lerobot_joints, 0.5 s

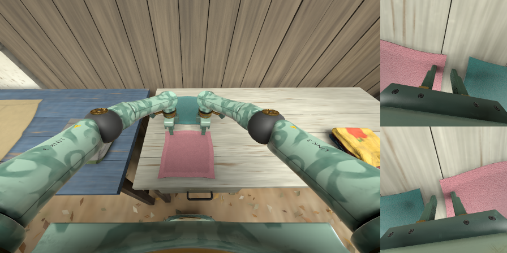R joints 73 -1 -92 31 108 -88 -30, 565 -74 795, -9 1 -100, -100 1 9, 35. L joints 74 4 -94 37 108 -87 -31, 566 104 794, -8 1 -100, 100 -2 -8, 34. Torso joints 350. Base. Head 0 52. Camera 136 0 1379, 61 0 -79, 0 -100 0
{"right_j1.pos": 73.4, "right_j2.pos": -1.2, "right_j3.pos": -92.1, "right_j4.pos": 31.3, "right_j5.pos": 107.8, "right_j6.pos": -87.5, "right_j7.pos": -30.0, "right_grip.pos": 31, "left_j1.pos": 74.1, "left_j2.pos": 3.8, "left_j3.pos": -94.2, "left_j4.pos": 37.0, "left_j5.pos": 108.1, "left_j6.pos": -87.1, "left_j7.pos": -30.6, "left_grip.pos": 31, "t1.pos": 350.1, "forward.pos": 0.0, "left.pos": 0.0, "turn_left.pos": 0.0, "pan.pos": 0.0, "tilt.pos": 52.1}

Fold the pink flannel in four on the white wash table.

{"right_j1.pos": 73.1, "right_j2.pos": -4.1, "right_j3.pos": -91.2, "right_j4.pos": 25.0, "right_j5.pos": 109.0, "right_j6.pos": -88.7, "right_j7.pos": -33.3, "right_grip.pos": 31, "left_j1.pos": 73.6, "left_j2.pos": 1.8, "left_j3.pos": -93.3, "left_j4.pos": 32.3, "left_j5.pos": 109.4, "left_j6.pos": -88.2, "left_j7.pos": -33.2, "left_grip.pos": 31, "t1.pos": 349.7, "forward.pos": 0.0, "left.pos": 0.3, "turn_left.pos": 0.0, "pan.pos": 0.0, "tilt.pos": 52.1}
